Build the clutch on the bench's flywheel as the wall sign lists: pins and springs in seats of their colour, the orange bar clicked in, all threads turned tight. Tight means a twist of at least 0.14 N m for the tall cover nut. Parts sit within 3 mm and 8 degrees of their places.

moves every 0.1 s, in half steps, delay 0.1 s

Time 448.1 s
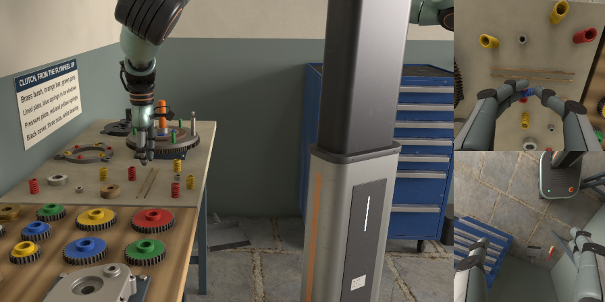C519 R602558616500600500411500454126t500425646i512574647m488574647e667503571 L446596517500600503503503400013t500516645i512491644m488481647e466504447

L478474551500438500500
L476480551500440500500
L472482551500438500500
L470484551502438500500
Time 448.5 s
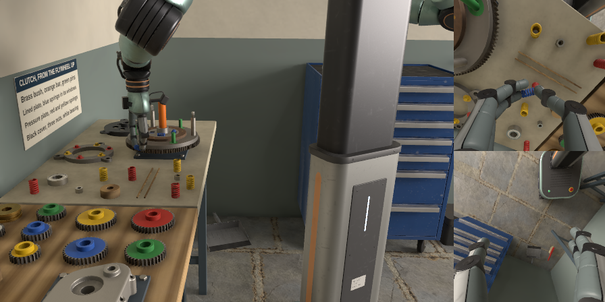C519 R602558616500600500411500454126t500425646i512574647m488574647e667503571 L441591528499600502546502411013t500516645i512491644m488481647e464510454

L468482551500438502500
L468480549500438502500
L466474549500438500500
L466472547500440500500
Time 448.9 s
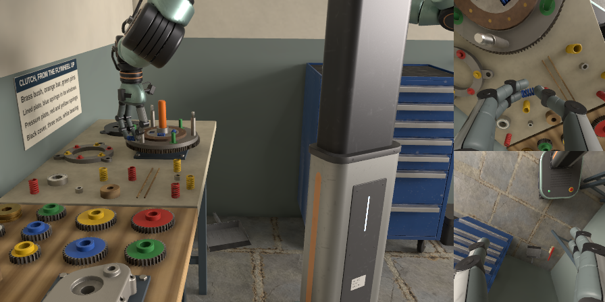C519 R602558616500600500411500454126t500425646i512574647m488574647e667503571 L434587539497600502581503441013t500516645i512491644m488481647e464517465

L468472547500438500500
L474474547500438502500
L478476547500438502500
L484482547502438500500
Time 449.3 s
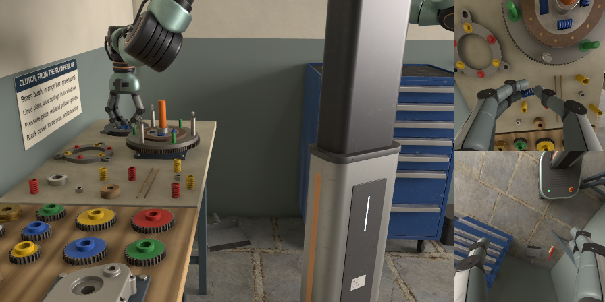C519 R602558616500600500411500454126t500425646i512574647m488574647e667503571 L428582549497600500598503482013t500516645i512491644m488481647e462520477

L492486546502438500500m500511496
L502494548500438502500
L510500548500438502500
L518506547500438500500
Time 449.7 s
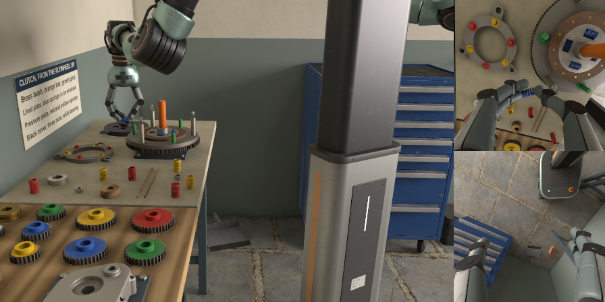C519 R602558616500600500411500454126t500425646i512574647m488574647e667503571 L425579560497600499597503526012t500516645i512491644m488481647e464524489

L524512547500440500500
L532516547500438500500
L536518545500438500500
L540518547500438500500
